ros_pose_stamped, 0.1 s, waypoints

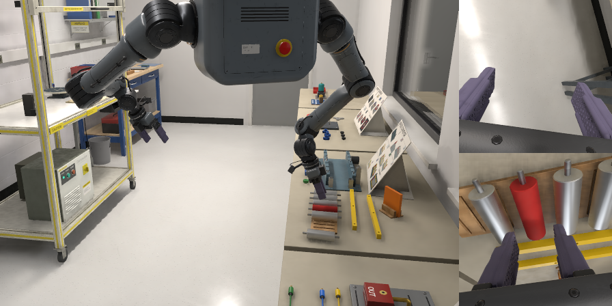R 261 -408 936, -19 -33 -93, 86 -50 0, 44. L 529 214 1152, 19 -50 -85, -80 -58 16, 94. Base. Camera -1212 458 1657, 91 -29 -31, -31 -95 0
right_pose: {position: {x: 0.2612, y: -0.4079, z: 0.9359}, orientation: {x: 0.851, y: 0.488, z: -0.168, w: 0.095}}
right_gripper: {position: 0.0441}
left_pose: {position: {x: 0.5292, y: 0.2143, z: 1.1524}, orientation: {x: 0.867, y: -0.416, z: 0.200, w: 0.190}}
left_gripper: {position: 0.0940}
base: {forward: 0.0000, left: 0.0000, turn_left: 0.000}

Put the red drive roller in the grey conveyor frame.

right_pose: {position: {x: 0.2558, y: -0.4076, z: 0.9313}, orientation: {x: 0.849, y: 0.487, z: -0.180, w: 0.103}}
left_pose: {position: {x: 0.5291, y: 0.2139, z: 1.1523}, orientation: {x: 0.866, y: -0.416, z: 0.200, w: 0.190}}
base: {forward: 0.0001, left: 0.0003, turn_left: 0.000}
